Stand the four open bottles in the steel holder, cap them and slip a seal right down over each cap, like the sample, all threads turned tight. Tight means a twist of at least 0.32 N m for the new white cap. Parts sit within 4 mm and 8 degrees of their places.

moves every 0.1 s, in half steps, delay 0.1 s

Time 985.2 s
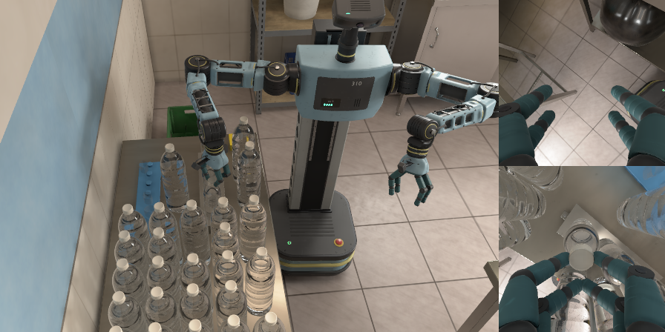C546 R480785509499600500429500571023t518480630i519519631m481505626r481495626e462729583 L632769479494591459433527569071t519543631i519456631m481456631r481544631e701722540

Rt501490500i500509499m500516502r500486502
R503498503500496500500t501488501i500510500m500518504r500482504
R500498506500476500500t501494501i500507500m500518504r500482504
R496498507500448500500m500512503r500488503e498504506
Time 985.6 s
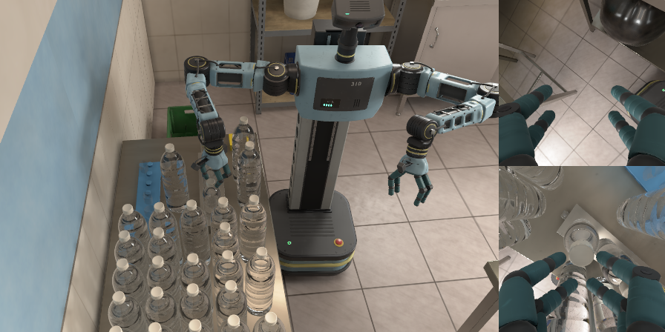C546 R479784509500600501428499570040t518471630i519527631m481517628r481484628e462729583 L632769479494591459433527569071t519543631i519456631m481456631r481544631e701722540

R489498509500412500500t500502500m500507501r500493501e500506508
R482498509498384499500m500504501r500496501
R479498508499368497500m500503500
R478498504501360498500
